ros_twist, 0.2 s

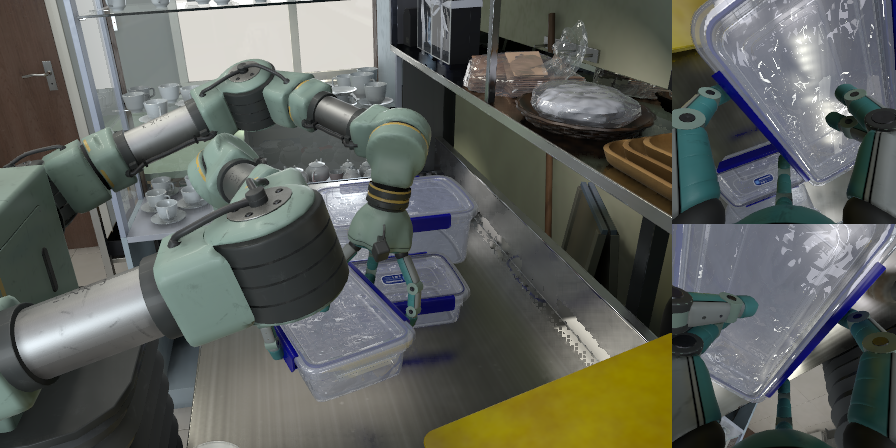R 397 67 178, 21 6 -97, -94 -27 -22, 124, tips 0 -70 147, 61 35 147, -61 35 146. L 521 76 180, -22 -7 -97, -93 -27 23, 124, tips 0 70 147, 61 -35 147, -61 -35 147. Base. Camera 398 -625 645, 11 90 -43, 99 -14 -5

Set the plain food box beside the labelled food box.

right_twist: {linear: {x: 0.094, y: -0.037, z: -0.046}, angular: {x: 0.02, y: 0.00, z: 0.68}}
right_gripper: {position: 0.109}
right_thumb: {thumb_x: 0.000, thumb_y: 0.000, thumb_z: 0.000}
right_index: {index_x: 0.000, index_y: 0.000, index_z: 0.000}
right_middle: {middle_x: 0.000, middle_y: 0.000, middle_z: 0.000}
left_twist: {linear: {x: 0.078, y: 0.044, z: -0.045}, angular: {x: 0.01, y: 0.01, z: 0.68}}
left_gripper: {position: 0.109}
left_thumb: {thumb_x: 0.000, thumb_y: 0.000, thumb_z: 0.000}
left_index: {index_x: 0.000, index_y: 0.000, index_z: 0.000}
left_middle: {middle_x: 0.000, middle_y: 0.000, middle_z: 0.000}
cmd_vel: {linear: {x: 0.000, y: 0.000}, angular: {z: 0.00}}
